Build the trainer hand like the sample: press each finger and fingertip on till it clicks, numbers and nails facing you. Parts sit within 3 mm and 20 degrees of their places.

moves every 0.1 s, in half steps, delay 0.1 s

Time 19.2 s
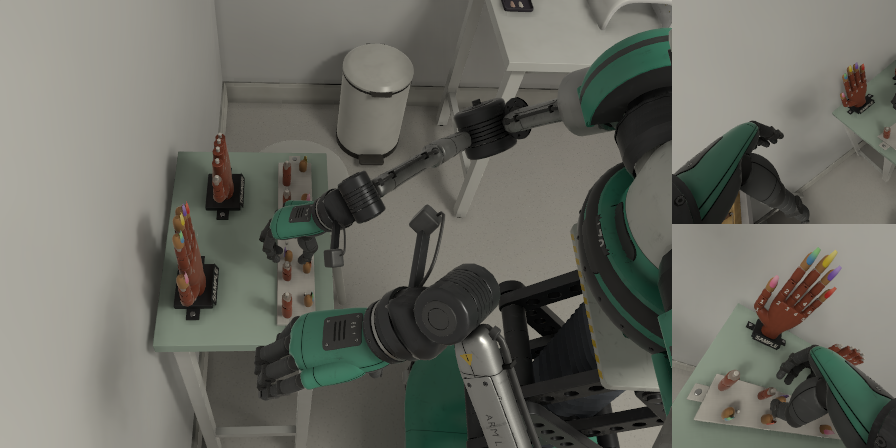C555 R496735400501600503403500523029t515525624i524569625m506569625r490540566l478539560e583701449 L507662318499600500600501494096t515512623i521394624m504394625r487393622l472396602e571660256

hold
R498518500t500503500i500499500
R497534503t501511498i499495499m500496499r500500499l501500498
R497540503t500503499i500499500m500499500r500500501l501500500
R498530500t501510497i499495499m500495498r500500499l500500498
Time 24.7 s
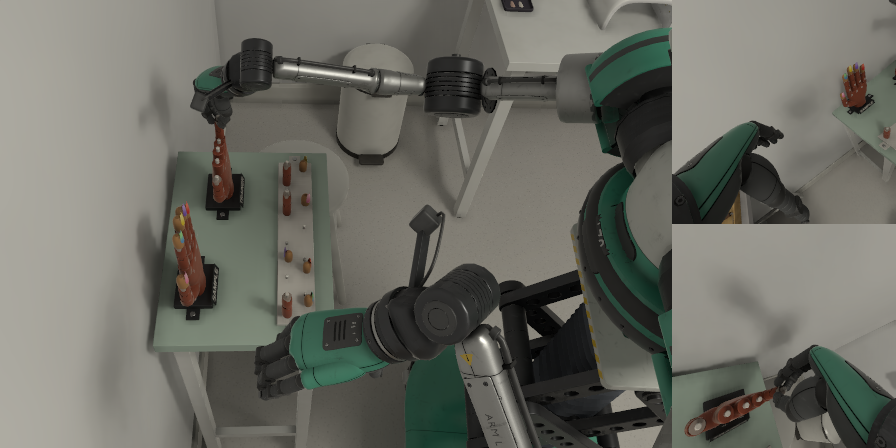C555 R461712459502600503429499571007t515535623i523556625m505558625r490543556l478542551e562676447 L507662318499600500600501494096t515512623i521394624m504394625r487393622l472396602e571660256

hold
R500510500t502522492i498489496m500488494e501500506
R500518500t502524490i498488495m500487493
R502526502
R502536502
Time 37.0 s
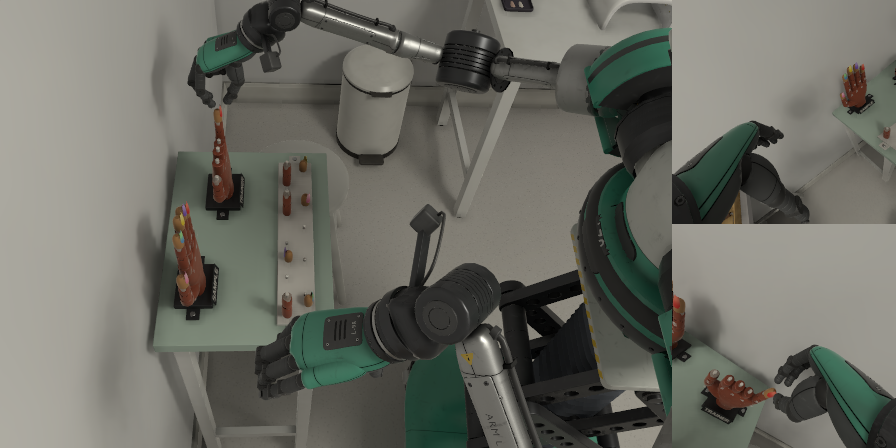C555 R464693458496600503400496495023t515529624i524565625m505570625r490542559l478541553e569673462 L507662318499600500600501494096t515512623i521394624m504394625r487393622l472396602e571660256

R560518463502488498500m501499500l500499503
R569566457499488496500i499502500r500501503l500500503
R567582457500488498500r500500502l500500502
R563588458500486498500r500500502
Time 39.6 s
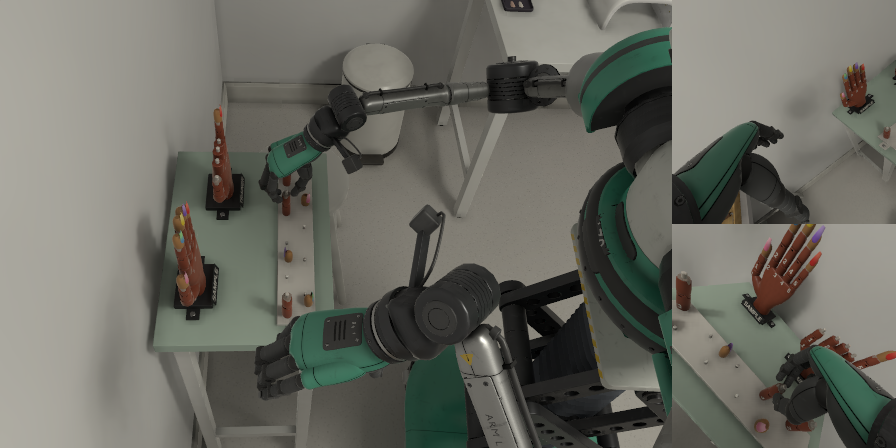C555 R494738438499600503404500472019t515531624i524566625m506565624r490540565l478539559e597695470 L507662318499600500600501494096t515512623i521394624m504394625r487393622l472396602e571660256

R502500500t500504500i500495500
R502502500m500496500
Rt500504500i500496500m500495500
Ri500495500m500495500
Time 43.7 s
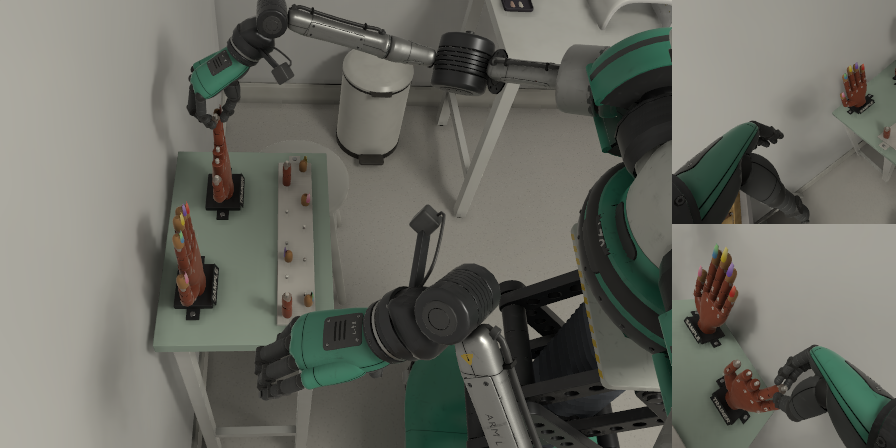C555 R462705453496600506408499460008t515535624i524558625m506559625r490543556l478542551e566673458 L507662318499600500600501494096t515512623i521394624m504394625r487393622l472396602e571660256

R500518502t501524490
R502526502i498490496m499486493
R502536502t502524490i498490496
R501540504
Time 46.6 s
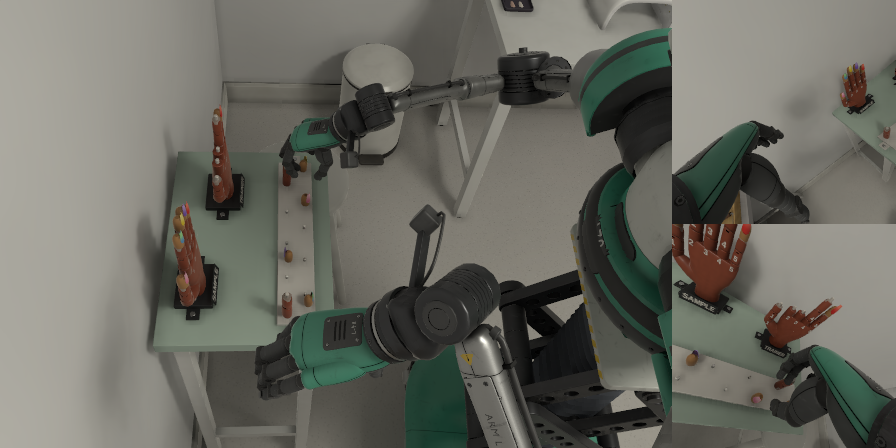C555 R503734445501600503404500528028t515525625i524568625m506568625r490540566l479539560e603695473 L507662318499600500600501494096t515512623i521394624m504394625r487393622l472396602e571660256

R500536500500506500500
R500518500
hold
hold
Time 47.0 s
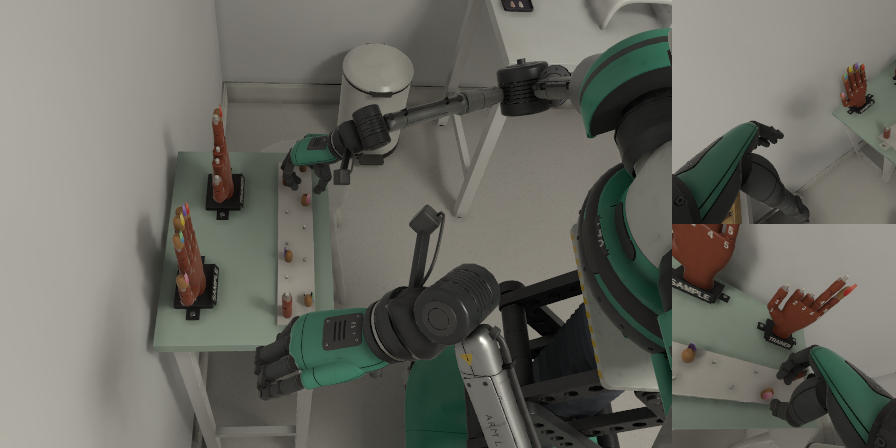C555 R503741445501600503405500532028t515525625i524568625m506568625r490540566l479539560e603697472 L507662318499600500600501494096t515512623i521394624m504394625r487393622l472396602e571660256

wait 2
R500514498t500502499i500501500
R502530498500502500500t501509498i499498500m500498500r500500499l500501499
R502536498t500501500i500499501m500499501r500500501l500501500
R502530500t500503500i500499500m500499500r500500501
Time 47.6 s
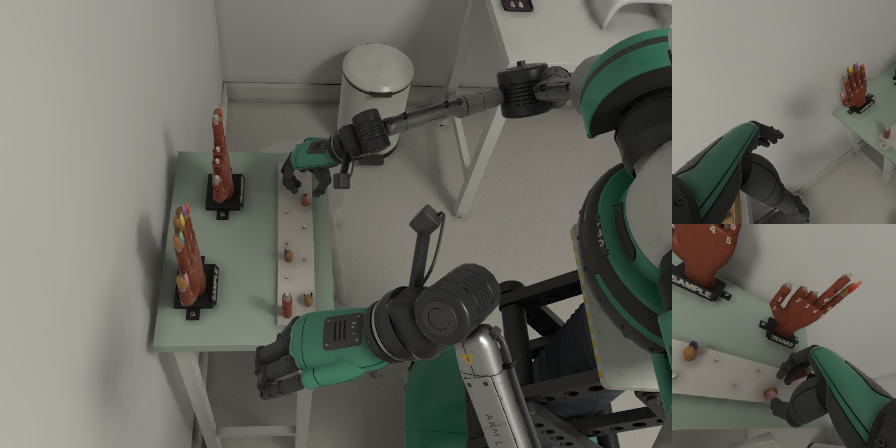C555 R504746445501600503406500533022t516530623i523568625m506567625r490540565l478539559e604698471 L507662318499600500600501494096t515512623i521394624m504394625r487393622l472396602e571660256

R500516500t501512497i500494499m500494498r500501498l501500498
Rt500498500i500499500m500499500r500501500l501499500e497496503
Rm500501501r500500501
Rt499491502l500500501
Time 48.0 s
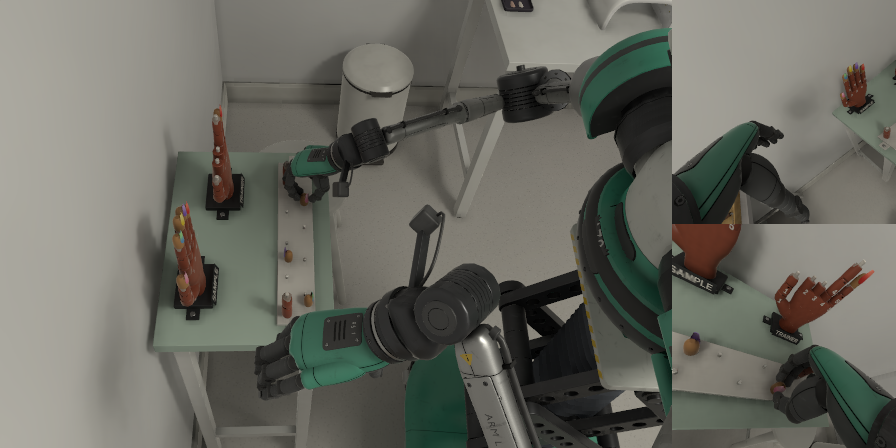C555 R503748445501600503406500533017t516533623i524565625m506565625r490541565l479539559e604698471 L507662318499600500600501494096t515512623i521394624m504394625r487393622l472396602e571660256

Rt499499501i500498500m500498500
R500502502t500504501i500495500m500495500
R500504502t500506500i500495500m500495500
Rt500506500i500495500m500495500
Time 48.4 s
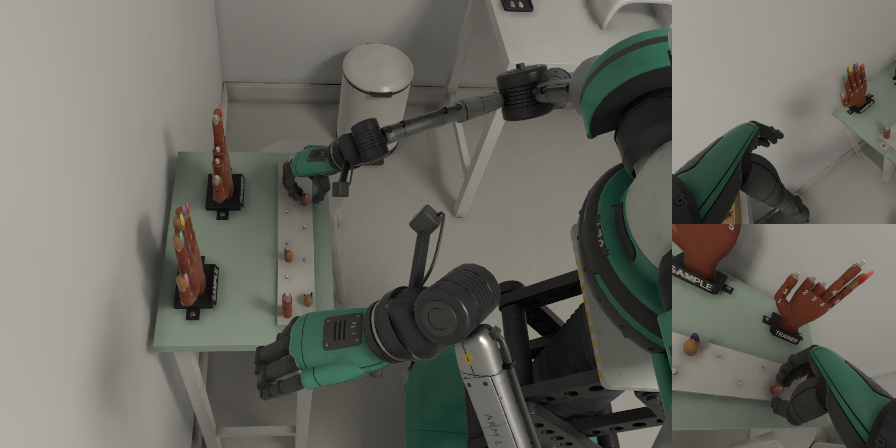C555 R503748445501600503406500533018t515530625i524563625m506563625r490540566l479539559e604698471 L507662318499600500600501494096t515512623i521394624m504394625r487393622l472396602e571660256

R502502500t500505500i500495500m500495500
Rt500500499i500494500m500497500
Rt500506498i499497499m500498499r500500499
Rt501514495i499496497m500496497r500500497l500500498
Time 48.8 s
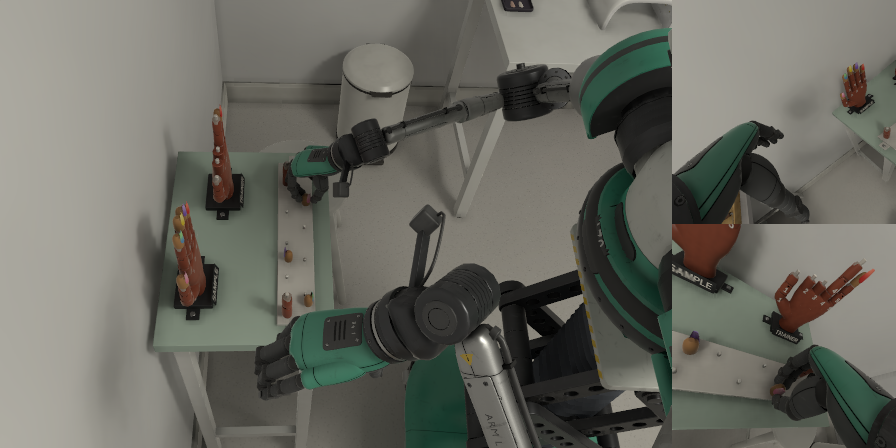C555 R504749445501600503406500533013t515531625i524559626m506559626r490540566l479539559e604698471 L507662318499600500600501494096t515512623i521394624m504394625r487393622l472396602e571660256

Rt502517495i499496498m500495497l501500497
Rt502513496m500495498r500500497
R498496500i499494498r500500497l501501497
R498476500500498500500r500500497
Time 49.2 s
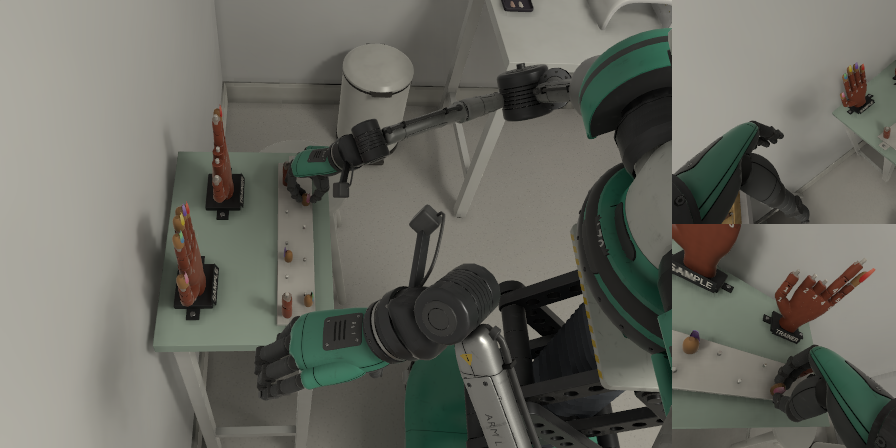C555 R504749445501600503406500533011t515534624i524560626m507560625r490540562l479540556e604698471 L507662318499600500600501494096t515512623i521394624m504394625r487393622l472396602e571660256

R496452499500494500500m499494497r500500497l500500498
R483424496500482500500i498493498r500500497l500500498
R465410491502472500500t501512496l500500498
R442408486502464500500t501513496m500494498r500501497l500501498
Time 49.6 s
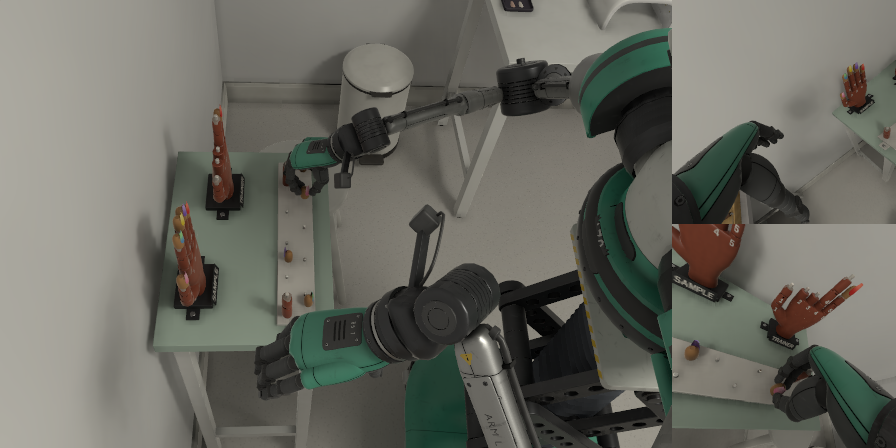C555 R500735444500600504403500522010t515534624i523560625m506559625r490540559l479540553e600694473 L507662318499600500600501494096t515512623i521394624m504394625r487393622l472396602e571660256

R424420479500462500500i499492497l500501498
R411430476500464500500t501514495m500493497
R407434475500464500500t501516495i499491497r500501499l500501499
R405438475500464500500
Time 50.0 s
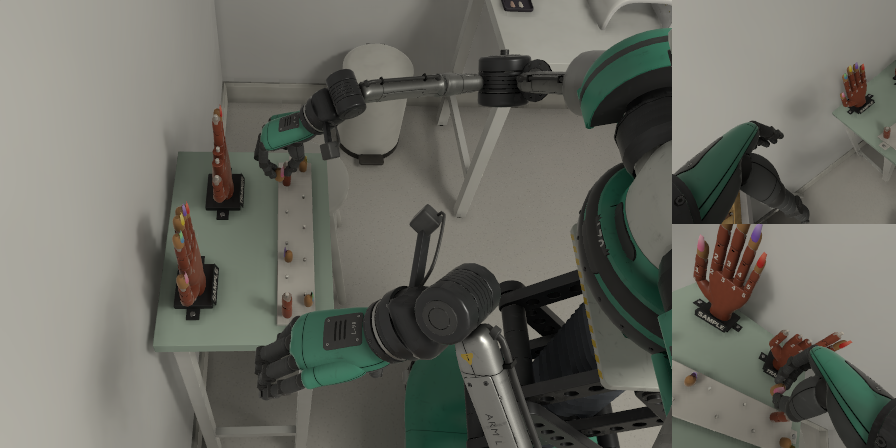C555 R485722440500600504400500500010t515534624i524560625m506559625r490541557l478541551e585689467 L507662318499600500600501494096t515512623i521394624m504394625r487393622l472396602e571660256

R407442477500464502500r499502499
R413456478500468502500
R426472479500472502500
R450498486500482502500
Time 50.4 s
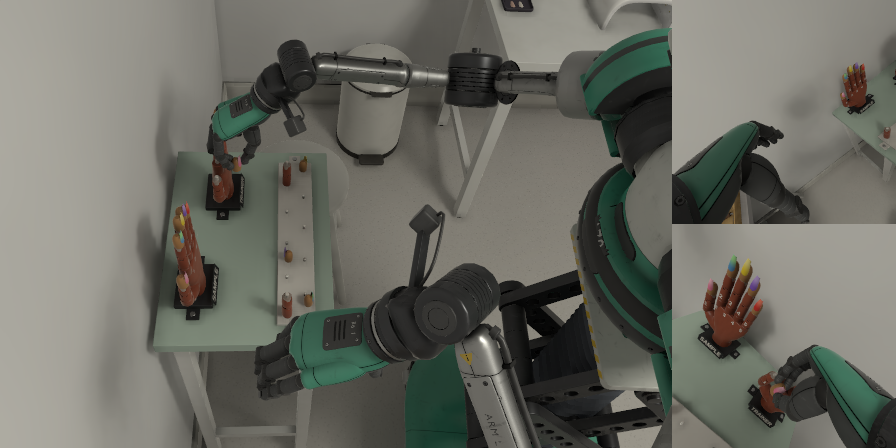C555 R467712435500600503403500476010t515535624i524560625m506560625r490543556l478542551e569680457 L507662318499600500600501494096t515512623i521394624m504394625r487393622l472396602e571660256

R476518495500490502500
R494520501
hold
R500502500500500500500
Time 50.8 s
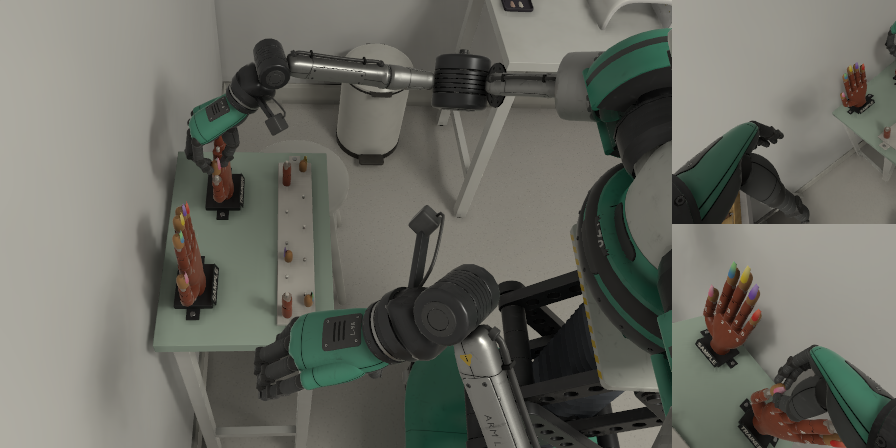C555 R462714434499600503405500469010t515535624i524560625m506560625r490543556l478542551e567679454 L507662318499600500600501494096t515512623i521394624m504394625r487393622l472396602e571660256

hold
hold
hold
hold
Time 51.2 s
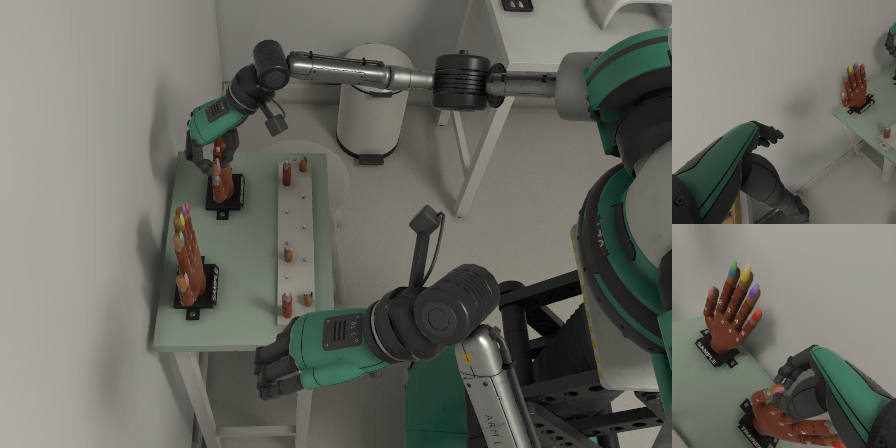C555 R462714434499600503405500469010t515535624i524560625m506560625r490543556l478542551e567679454 L507662318499600500600501494096t515512623i521394624m504394625r487393622l472396602e571660256

R504502501497500503500t502518493i498490496m500491496
R504508501495500503500t502523491i497488495m499489495
R504512501
R502512502
R500514502498500500500
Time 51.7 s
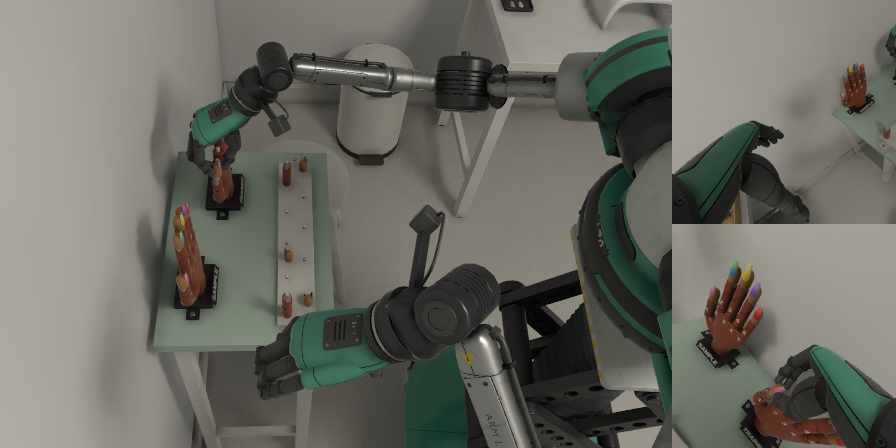C555 R463716434498600501405498469009t515535624i523560625m505559625r490543556l478542551e568681455 L507662318499600500600501494096t515512623i521394624m504394625r487393622l472396602e571660256

R500518502
R502520500
R502524502
R502530502
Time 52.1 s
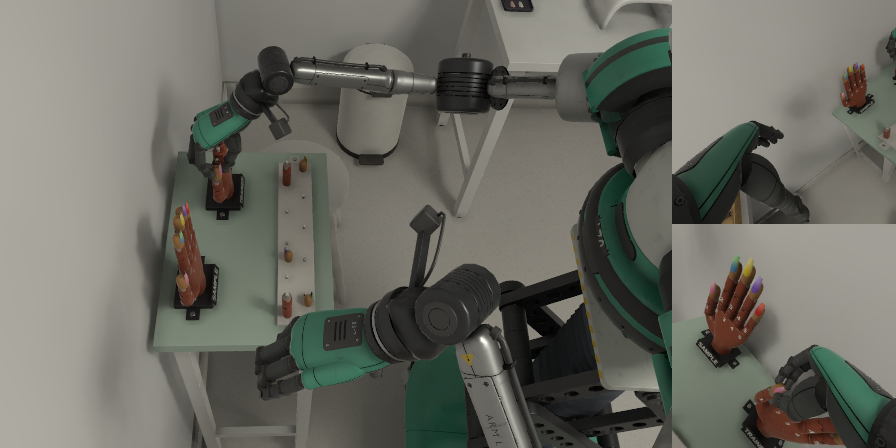C555 R463717434496600500405496469009t515535624i523560625m505559624r490543556l478542551e569682454 L508662318499600500600501494096t515512623i521394624m504394625r487393622l472396602e571660256

R502536502
R503538503
R503540503t503524490
hold
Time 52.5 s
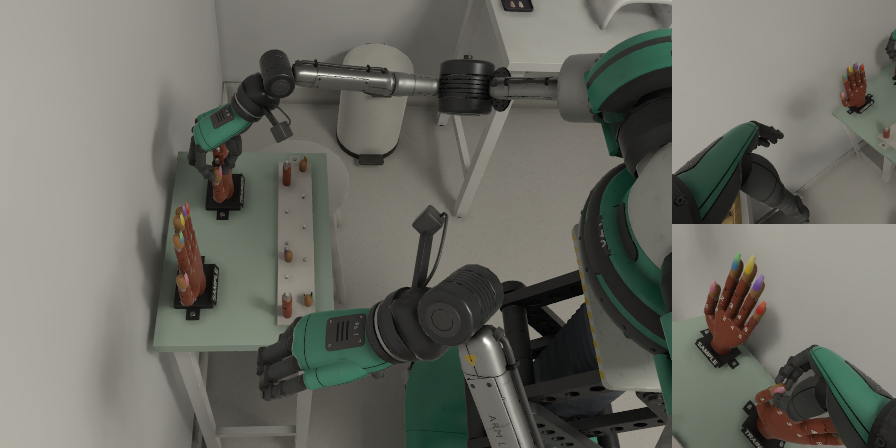C555 R463719434495600499405496469009t515536624i523560625m505559624r490543556l478542551e569683454 L508662318499600500600501494096t515512623i521394624m504394625r487393622l472396602e571660256

hold
R502514502t502517494i499490497m500492497
R500498502t501506498i500497499m500497499
R500496500t500499500i499500500m500500499
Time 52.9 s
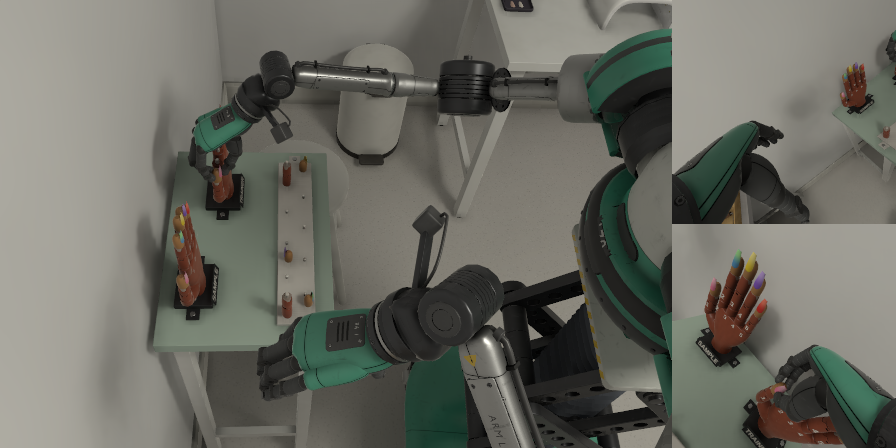C555 R463719434497600500405497469010t515536624i524561625m505559625r490543556l478542551e569682454 L508662318499600500600501494096t515512623i521394624m504394625r487393622l472396602e571660256

R500492500t500499500i499501500m500501500
R502474500502498500500t500499500i499502500m500502500
R504452499502494502500t500498500i500502500m500502500
R508426488502488502500t500494500i500505500m500505500r500499501l500499501
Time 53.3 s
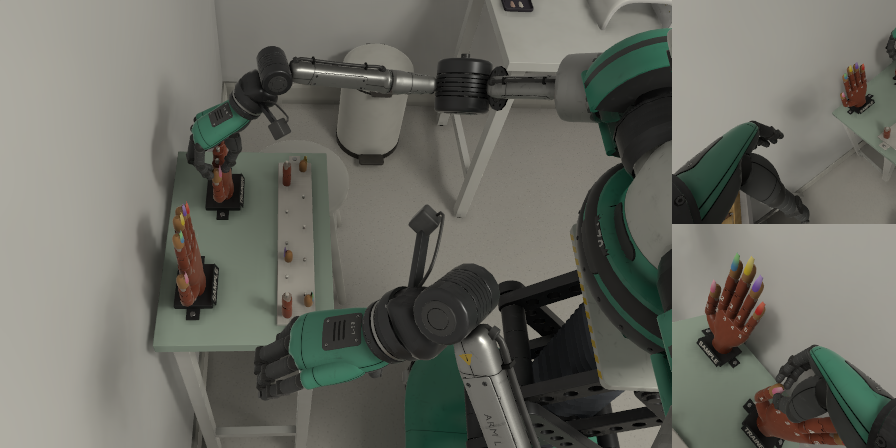C555 R463713434497600501406497467015t515533624i523563625m505562625r490543556l478542551e568681455 L507662318499600500600501494096t515512623i521394624m504394625r487393622l472396602e571660256

R517420474502482500500t500492500m501506500r500497503l500500503
R534446448500478498500i501504500m501505500r500498506l500499504
R550490426502478498500m501503500r500499504l501497504
R557524412502478500500t500498501r500500503l501498505e522530506
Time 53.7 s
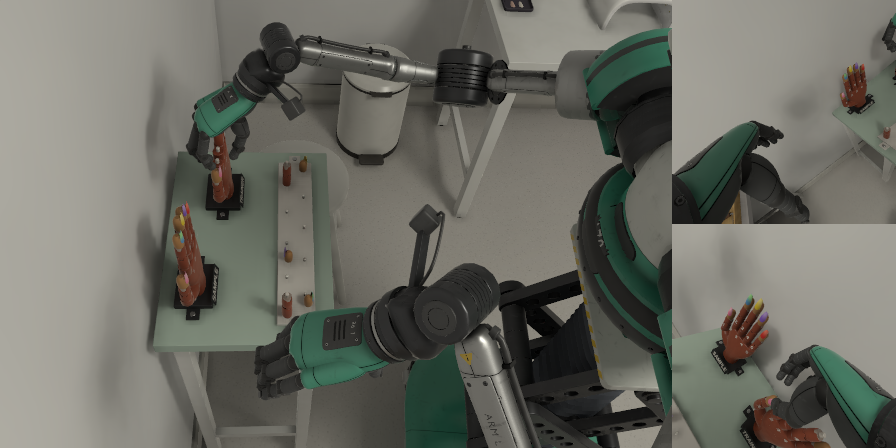C555 R470705422497600502412498453027t515526624i524568625m506568625r490540561l478539556e568680456 L507662318499600500600501494096t515512623i521394624m504394625r487393622l472396602e571660256

R557538412500478500500r500500502
R555546415500478498500r500500502
R555548415500478498500r500500502l501500502
R555544413502478500500r500500502
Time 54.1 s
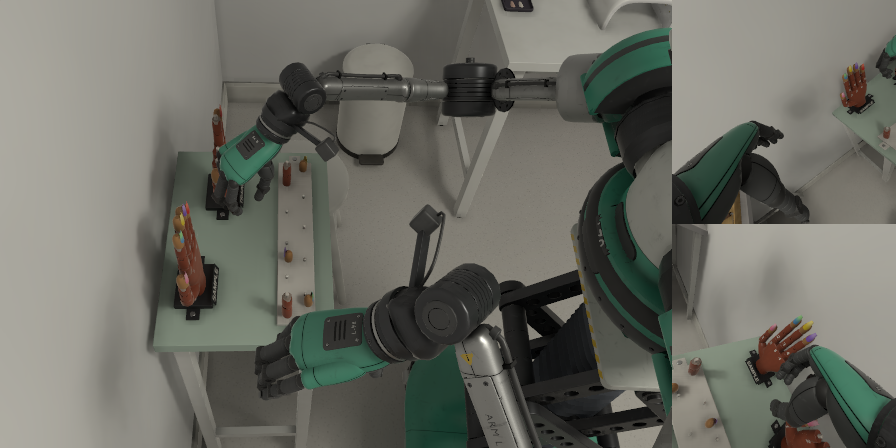C555 R482714405497600502420499440029t515524625i524568625m506568625r490540564l479539559e573687456 L507662318499600500600501494096t515512623i521394624m504394625r487393622l472396602e571660256

R555544413502478500500r500500502
R553544415500478500500
R552544419500478500500r500500501
R546542429500482500500
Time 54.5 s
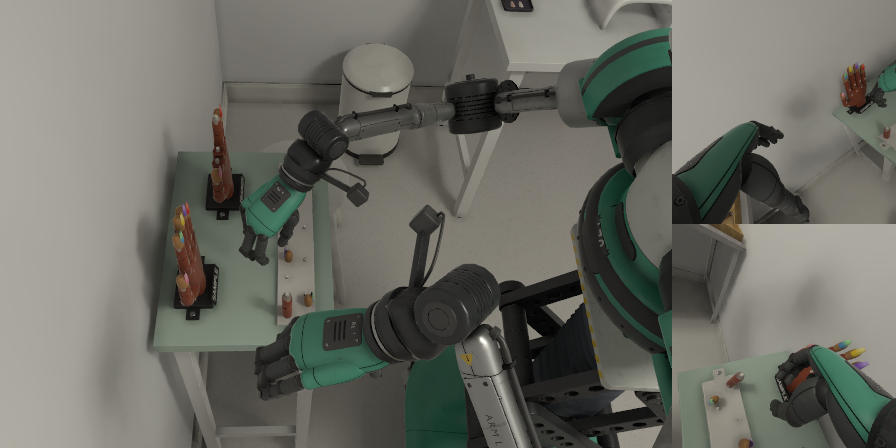C555 R491722390497600502429499430029t515524625i524568625m506568625r490540566l479539560e576693452 L507662318499600500600501494096t515512623i521394624m504394625r487393622l472396602e571660256

R537538443500484498500
R521534465500490498500
R509530484500494500500
R503518495
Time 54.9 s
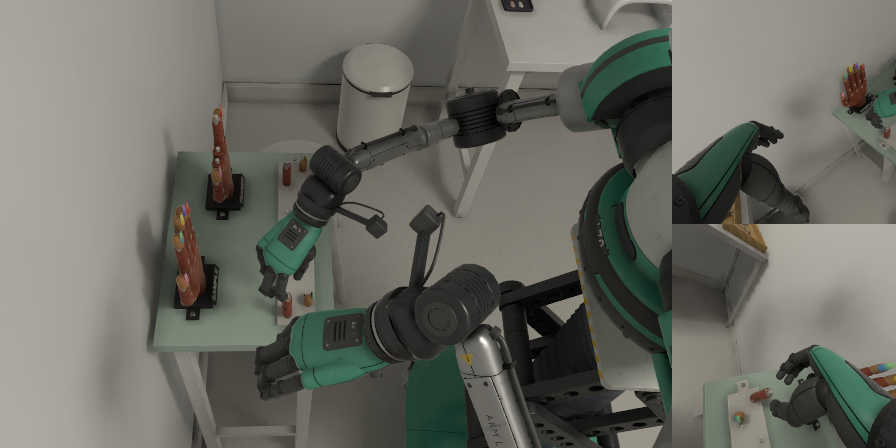C555 R496729381497600502435500424029t515524625i524568625m506568625r490540566l479539560e577696450 L507662318499600500600501494096t515512623i521394624m504394625r487393622l472396602e571660256

hold
hold
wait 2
R498518502t500504499
R497534503500502500500t501510498i499497499m500497499r500500499l500500499
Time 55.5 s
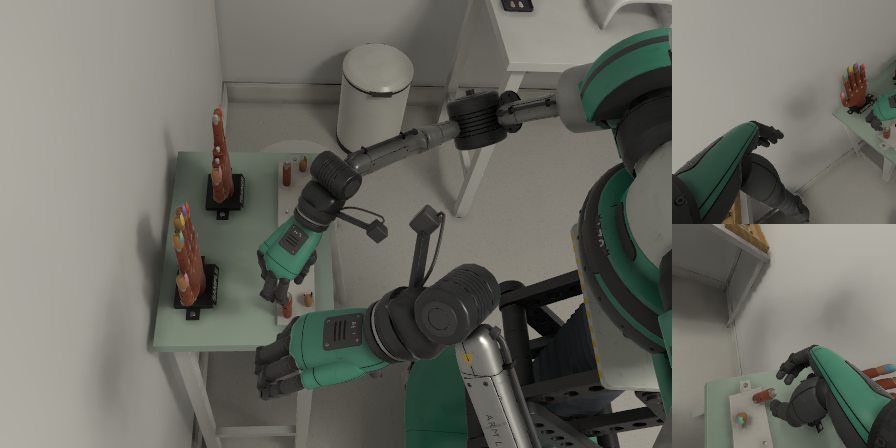C555 R496731382497600502435500424028t515525625i524568625m506568625r490540566l479539560e577697449 L507662318499600500600501494096t515512623i521394624m504394625r487393622l472396602e571660256

R498538500t500503499i500499500m500500501r500500501
R498528500t501507498i500496499m500497499r500500499
R500516500t500496501i500500501m500500501r500500501l500500501
Rt500502500i500499500m500499500r500501500l501500500
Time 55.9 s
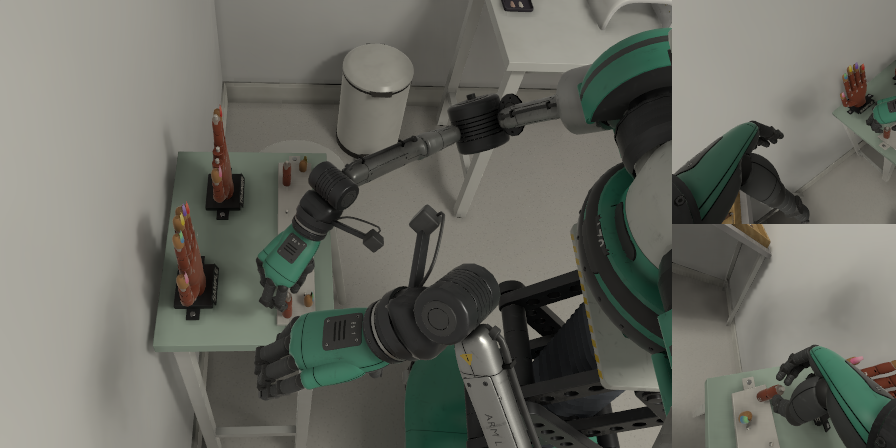C555 R496737382497600502434500425019t515532623i524565625m506566624r490540565l479539559e579698449 L507662318499600500600501494096t515512623i521394624m504394625r487393622l472396602e571660256

Rt500495502i500501501m500501501r500500501l500500501
Rt500497501
Rt500500501i500498500m500498500
R500502498t500505500i500494500m500495500
Rt500506500
R502502498t500506500i500495500m500495500
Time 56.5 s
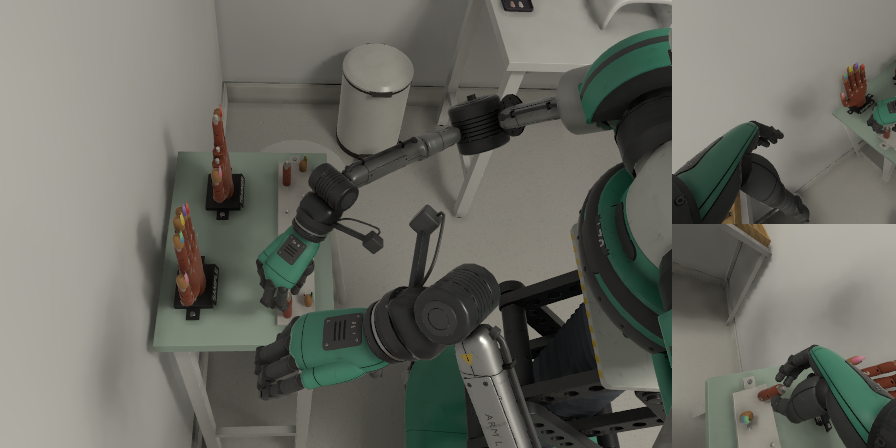C555 R496738382497600502434500425014t515533625i524561626m506562625r490540566l478539560e579698448 L507662318499600500600501494096t515512623i521394624m504394625r487393622l472396602e571660256

Rt500505500i500494500m500495500
Rt500501500i500494500m500497500
Rt500505498i500498499m500498499l501500499
Rt501512496i499497498m500496498r500501498l501500498
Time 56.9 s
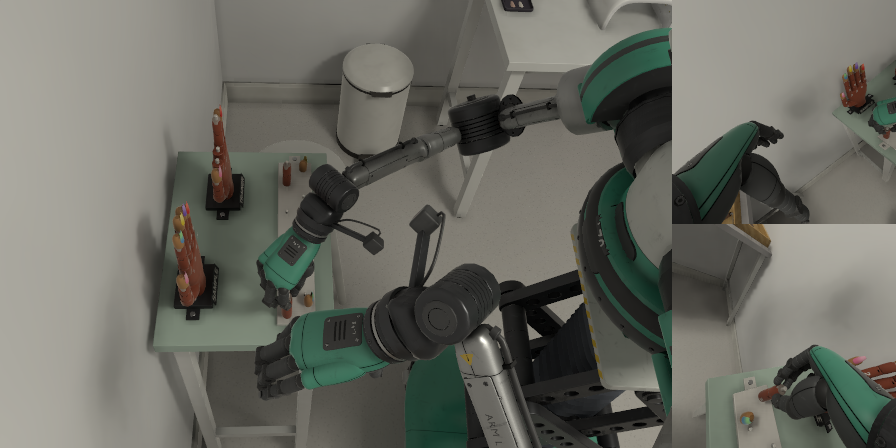C555 R496738381497600502434500425011t515533625i524558626m506560626r490540566l479539560e579698448 L507662318499600500600501494096t515512623i521394624m504394625r487393622l472396602e571660256

Rt501516495i499496498m500495498r500500497l501500497
Rt501514496m500494497r500500497
R500496500i499494498r500500497l501500497
R500478502t501512496r500500497
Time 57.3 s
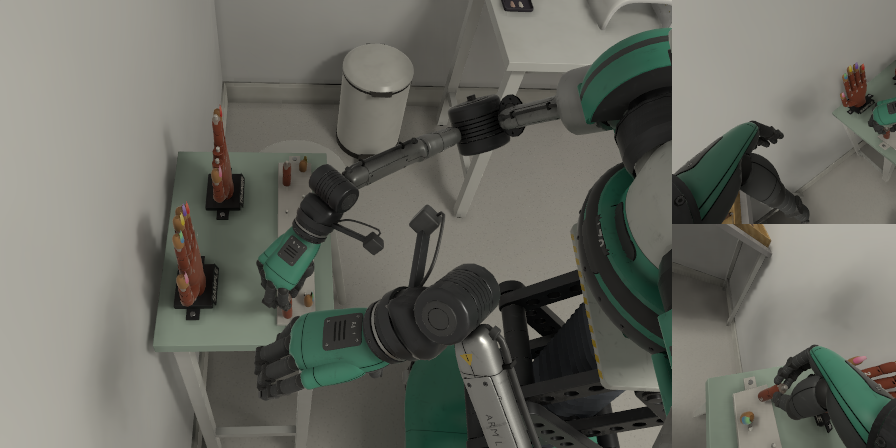C555 R496738381497600502434500425009t515536624i524559626m506561625r490540563l479539557e579698448 L507662318499600500600501494096t515512623i521394624m504394625r487393622l472396602e571660256

R497452505500502500500r500500497l500500498
R490426519500508500500i498494498r500500497l500500498
R481412535500512500500
R471416557500516500500r500501497l500501498
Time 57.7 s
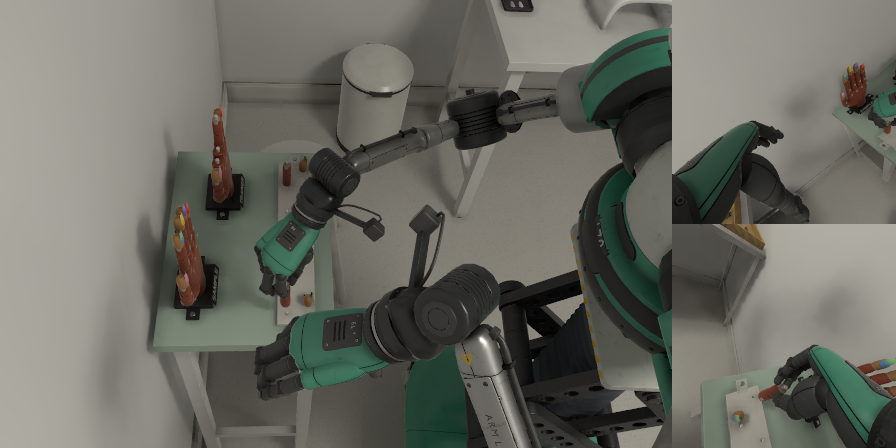C555 R494725385497600503431500428009t515535624i524559626m506561625r490540560l479539554e576695451 L507662318499600500600501494096t515512623i521394624m504394625r487393622l472396602e571660256

R462430573500516500500
R455444587502516498500
R452450590502516498500r500501498l500501499
R450452592500516500500
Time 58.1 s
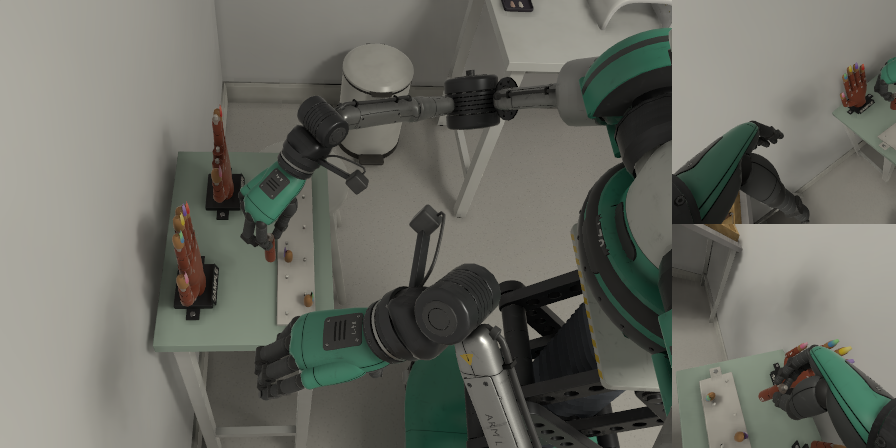C555 R486712401498600503423501436009t515535624i524559626m506561625r490541557l479540552e573688455 L507662318499600500600501494096t515512623i521394624m504394625r487393622l472396602e571660256

R452452592500516502500
R452452592502516502500r499502499l500501499
R452452592502516500500
R452454590502516500500
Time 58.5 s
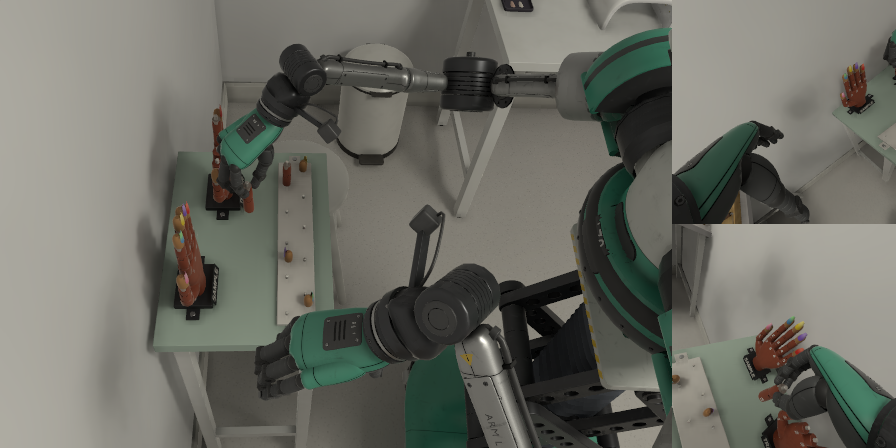C555 R474701422498600503416500446009t515535624i524559626m506561625r490543556l478542551e570681458 L507662318499600500600501494096t515512623i521394624m504394625r487393622l472396602e571660256

R452452590500516500500t501514495i499493497m500493497
R452454590500514502500t501515495i499492497m499492497
R454460590502514502500t502517494i498491497m499491496
R459486578502514502500i498492497
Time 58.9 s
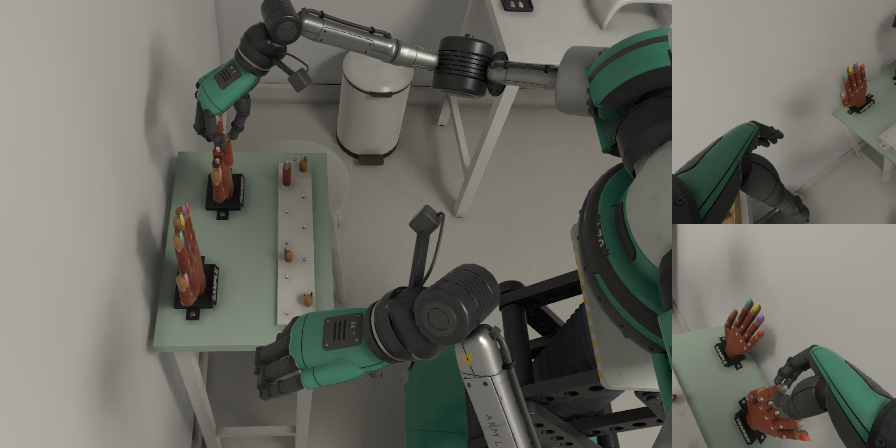C555 R466694438498600504411500454008t515536624i524558625m506560625r490543556l478542551e565672458 L507662318499600500600501494096t515512623i521394624m504394625r487393622l472396602e571660256

R466510562502512500500
R479528537502508500500
R491528514500506502500
R498520502t501514495i499493498m500493497
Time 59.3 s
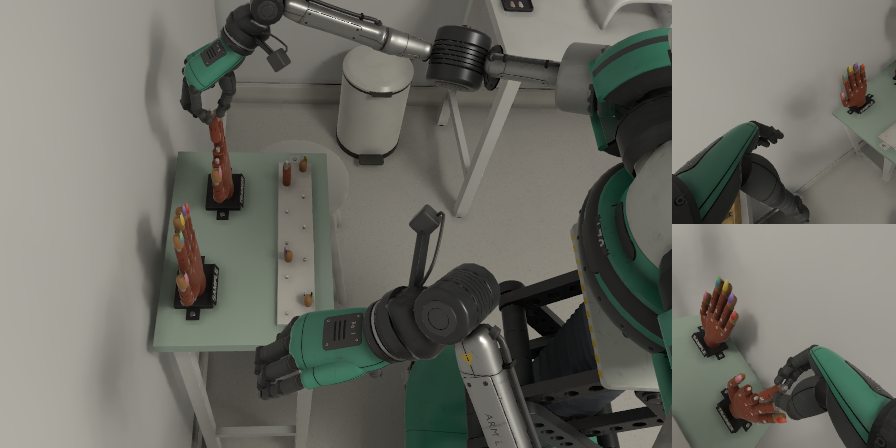C555 R461697447499600504408500460008t515536624i524558625m506560625r490543556l478542551e563669456 L507662318499600500600501494096t515512623i521394624m504394625r487393622l472396602e571660256

R502508500t501512496i499495498m500494497
hold
hold
hold
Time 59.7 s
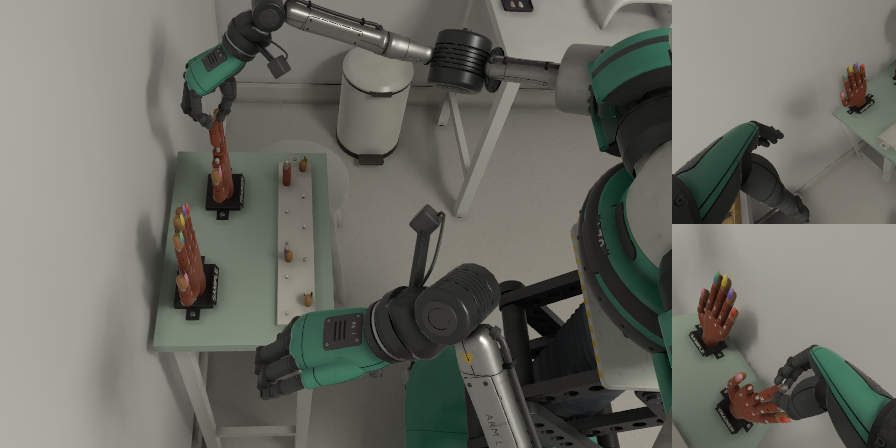C555 R461698447498600504408500461009t515536624i524558625m506561625r490543556l478542551e564670456 L507662318499600500600501494096t515512623i521394624m504394625r487393622l472396602e571660256

R504504499
R506510499498500502500
R506514499
R502514500
